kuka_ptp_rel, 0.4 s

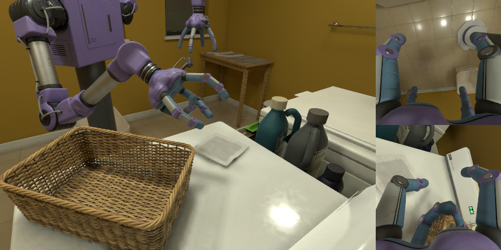R joints 17 18 114 33 -86 116, 724 -357 161, 85 -9 -52, -1 -99 17, 75, tips 0 -47 179, 84 0 179, 0 47 179, 25 0 114. L joints -6 133 121 -76 76 -87, 444 406 226, 0 0 -100, 0 -100 0, 195, tips 0 110 179, 110 0 179, 0 -110 179, -110 0 179. Camera 870 -865 427, -31 82 -48, 93 36 1

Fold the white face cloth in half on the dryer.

R: PTP_REL {A1 9.61, A2 -9.79, A3 -9.64, A4 1.37, A5 -19.43, A6 11.01}
R: GRIP(74.8)
L: PTP_REL {A1 0.03, A2 -0.07, A3 0.01, A4 -0.07, A5 0.05, A6 0.00}
